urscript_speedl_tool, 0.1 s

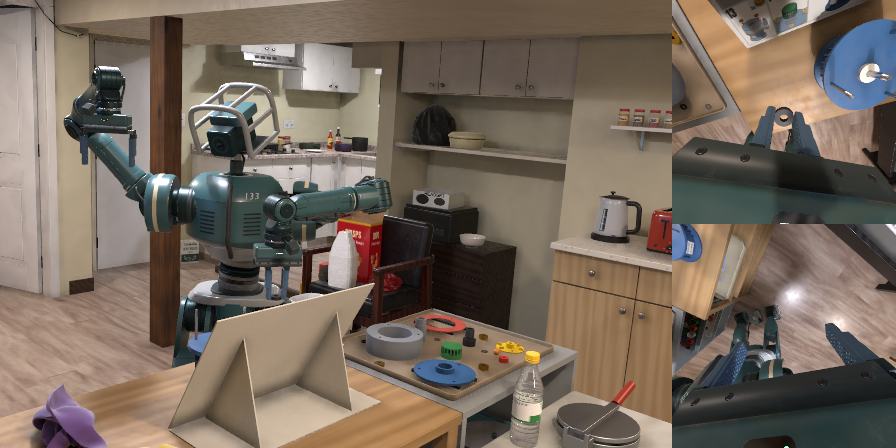R -581 185 1751, 0 100 0, -100 0 0, 110. L -120 465 1565, 0 100 0, -97 0 -26, 25. Base. Camera 652, 1 18 98, 100 -5 0

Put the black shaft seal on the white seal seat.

speedl(in_tool([0.000, 0.000, 0.000, 0.00, 0.00, 0.00]), a=5) # right
rq_move(0) # right
speedl(in_tool([0.114, 0.206, -0.049, 0.00, 0.00, 0.00]), a=5) # left
rq_move(213) # left
set_base([0.000, 0.000, 0.00])
